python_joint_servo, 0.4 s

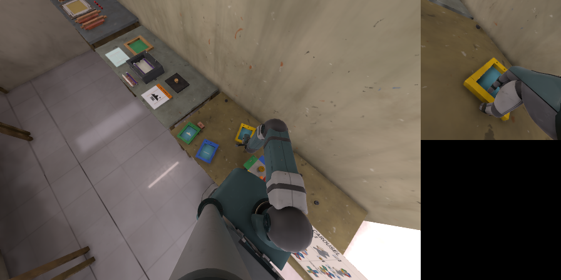R joints -32 98 82 -37 10, 464 280 818, -4 10 -99, 91 41 0, 17, tips 15 24 124, 15 69 125, 6 44 71. Torso joints 975. Base. Camera -18 210 1901, 27 24 -93, 66 -75 0
arm.servo_j([-0.564, 1.702, 1.428, -0.644, 0.181])
arm.gripper.move(0.017)
arm.move_thumb(0.015, 0.024, 0.124)
arm.move_index(0.015, 0.069, 0.125)
arm.move_middle(0.006, 0.044, 0.071)
torso.move(0.975)
base.move(0.000, 0.000, 0.000)

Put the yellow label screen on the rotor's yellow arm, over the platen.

arm.servo_j([-0.565, 1.684, 1.450, -0.648, 0.182])
arm.move_thumb(0.015, 0.023, 0.124)
arm.move_middle(0.006, 0.044, 0.074)
